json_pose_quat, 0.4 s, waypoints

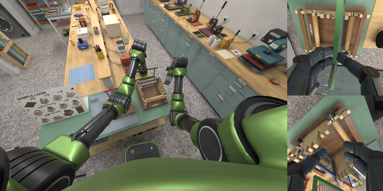R 593 -295 264, -7 22 -97, -92 36 15, 30, tips 0 -24 146, 12 23 147, -12 23 147. L 687 -117 338, -9 -19 -98, 99 9 -11, 1, tips 0 10 144, 12 -9 146, -12 -9 146. Base. Camera 103 -14 899, 51 -9 -85, -17 -99 0
{"right": {"position": [0.593, -0.295, 0.264], "rotation": [0.034, -0.553, 0.825, 0.111], "gripper": 0.030, "thumb": [0.000, -0.024, 0.146], "index": [0.012, 0.023, 0.147], "middle": [-0.012, 0.023, 0.147]}, "left": {"position": [0.687, -0.117, 0.338], "rotation": [0.029, 0.666, 0.738, -0.104], "gripper": 0.001, "thumb": [0.000, 0.010, 0.144], "index": [0.012, -0.009, 0.146], "middle": [-0.012, -0.009, 0.146]}, "base": [0.000, 0.000, 0.000]}

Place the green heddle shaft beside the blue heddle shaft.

{"left": {"position": [0.678, -0.175, 0.323], "rotation": [0.035, 0.655, 0.748, -0.099], "gripper": 0.000, "thumb": [0.000, -0.019, 0.126], "index": [0.012, 0.015, 0.134], "middle": [-0.012, 0.017, 0.133]}, "base": [0.000, 0.000, -0.001]}
